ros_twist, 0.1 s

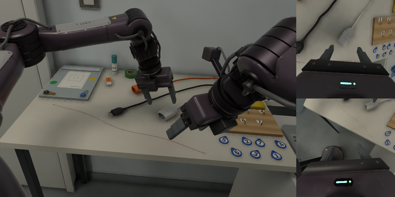R 462 84 214, -2 51 -86, 98 -17 -12, 74. L 628 328 89, 32 -12 -94, 52 -81 28, 76. Camera 132 -149 549, 56 62 -55, 76 -65 4

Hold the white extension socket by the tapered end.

right_twist: {linear: {x: 0.063, y: 0.069, z: -0.028}, angular: {x: 0.53, y: -0.50, z: 0.73}}
right_gripper: {position: 0.064}
left_twist: {linear: {x: 0.043, y: 0.006, z: -0.031}, angular: {x: 0.50, y: -0.07, z: -0.79}}
left_gripper: {position: 0.068}
